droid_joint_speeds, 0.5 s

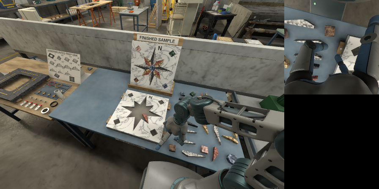R joints 57 -111 3 127 -1 49 -3, 321 101 73, 0 1 -100, 53 85 1, 36, tips 0 -28 157, 124 0 138, 0 28 157, -124 0 138. Torso joints 561. Base. Camera 16 187 693, 65 21 -73, 30 -95 0

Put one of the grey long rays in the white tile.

[0.58, -0.22, -0.30, 0.37, 0.01, -0.06, 0.78, 0.77, 0.000, 0.000, 0.000, 0.000, 0.000, 0.000, 0.000, 0.000, 0.000, 0.000, 0.000, 0.000, 0.000, 0.000, 0.000, 0.000]
